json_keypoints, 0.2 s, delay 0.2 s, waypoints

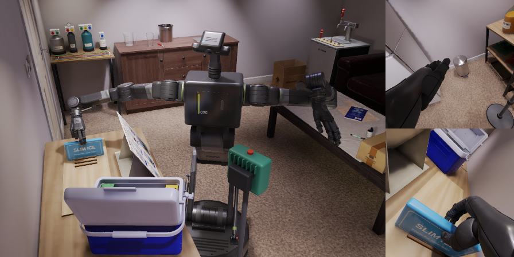R 73 -714 874, 19 9 -98, 88 43 21, 18, tips 15 30 124, 23 63 125, 6 62 125, -10 40 61, -21 39 56. L 339 423 1162, 16 -25 -95, -83 -56 1, 29, tips 55 -104 74, 26 -143 97, 4 -153 102, -17 -145 98, -40 -123 85. Base. Camera 1507 93 1817, -86 -12 -49, -13 99 0
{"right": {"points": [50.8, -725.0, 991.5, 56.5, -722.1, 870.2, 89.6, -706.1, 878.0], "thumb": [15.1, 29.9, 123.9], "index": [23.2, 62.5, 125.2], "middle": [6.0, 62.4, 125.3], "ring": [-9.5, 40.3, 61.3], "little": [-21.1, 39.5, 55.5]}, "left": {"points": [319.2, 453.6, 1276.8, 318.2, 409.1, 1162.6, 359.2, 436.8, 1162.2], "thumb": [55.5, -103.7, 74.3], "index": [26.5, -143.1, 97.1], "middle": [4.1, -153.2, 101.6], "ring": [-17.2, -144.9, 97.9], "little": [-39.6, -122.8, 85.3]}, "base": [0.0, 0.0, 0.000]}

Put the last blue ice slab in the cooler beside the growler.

{"right": {"points": [50.6, -725.9, 1022.5, 62.8, -719.7, 902.7, 83.1, -709.9, 907.5], "thumb": [17.2, 53.1, 115.6], "index": [22.4, 50.7, 121.6], "middle": [5.7, 49.4, 119.3], "ring": [-9.5, 40.3, 58.4], "little": [-21.2, 41.0, 52.2]}, "left": {"points": [319.4, 453.0, 1277.0, 318.1, 408.4, 1162.9, 359.3, 436.2, 1162.4], "thumb": [55.6, -103.7, 74.3], "index": [26.5, -143.2, 96.9], "middle": [4.2, -154.0, 100.9], "ring": [-17.1, -144.9, 97.9], "little": [-39.5, -122.4, 86.2]}, "base": [0.3, 0.4, 0.001]}
